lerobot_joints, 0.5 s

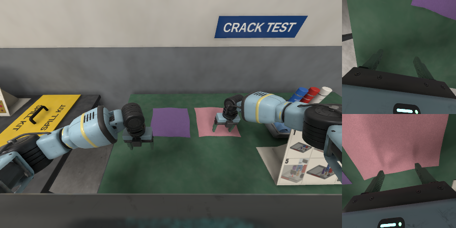R joints 87 31 -111 59 -84 61 28, 555 -297 38, 1 0 -100, 0 -100 0, 83. L joints 65 32 -73 106 63 -96 -111, 400 135 111, 0 1 -100, 3 -100 -1, 84. Torso joints 515. Base. Head 0 46. Camera 96 0 641, 70 0 -72, 0 -100 0
{"right_j1.pos": 86.7, "right_j2.pos": 31.0, "right_j3.pos": -111.2, "right_j4.pos": 58.7, "right_j5.pos": -84.3, "right_j6.pos": 61.3, "right_j7.pos": 28.0, "right_grip.pos": 76, "left_j1.pos": 64.9, "left_j2.pos": 32.5, "left_j3.pos": -72.7, "left_j4.pos": 106.0, "left_j5.pos": 62.8, "left_j6.pos": -96.3, "left_j7.pos": -110.5, "left_grip.pos": 76, "t1.pos": 515.2, "forward.pos": 0.0, "left.pos": 0.0, "turn_left.pos": 0.0, "pan.pos": 0.1, "tilt.pos": 45.8}

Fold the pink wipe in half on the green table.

{"right_j1.pos": 86.3, "right_j2.pos": 30.4, "right_j3.pos": -111.0, "right_j4.pos": 57.2, "right_j5.pos": -84.0, "right_j6.pos": 61.3, "right_j7.pos": 27.7, "right_grip.pos": 76, "left_j1.pos": 65.2, "left_j2.pos": 31.7, "left_j3.pos": -73.1, "left_j4.pos": 105.5, "left_j5.pos": 62.8, "left_j6.pos": -96.3, "left_j7.pos": -111.9, "left_grip.pos": 76, "t1.pos": 515.3, "forward.pos": 0.1, "left.pos": 0.0, "turn_left.pos": 0.0, "pan.pos": 0.0, "tilt.pos": 45.8}
